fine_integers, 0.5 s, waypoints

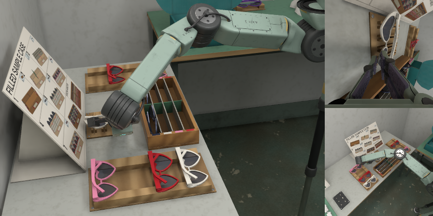R 796 208 36, 17 -72 -68, 17 -65 74, 9. Base. Camera 583 1171 693, 8 -85 -52, -100 -7 -3
79594,20769,3559,22981,2915,1127,880,0,0,0

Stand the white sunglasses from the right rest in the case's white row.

79429,20824,9005,23070,2905,1137,44,-12,20,3
